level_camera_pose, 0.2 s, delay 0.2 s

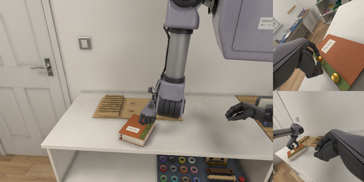R 418 496 686, -85 53 3, -8 -20 98, 4, tips 15 37 125, 21 57 125, 5 57 125, -12 57 122, -30 58 110. L 48 608 786, 0 100 0, 70 1 71, 7, tips 15 -30 108, 22 -60 109, 5 -44 63, -12 -42 57, -28 -39 51. Base. Camera 690, -1 46 89, 100 2 0
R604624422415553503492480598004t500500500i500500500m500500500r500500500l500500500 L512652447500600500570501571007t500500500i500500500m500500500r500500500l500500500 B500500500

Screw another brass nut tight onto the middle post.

Rm500499500 L513655446500600500570501572000t501494498i499507497r500501500
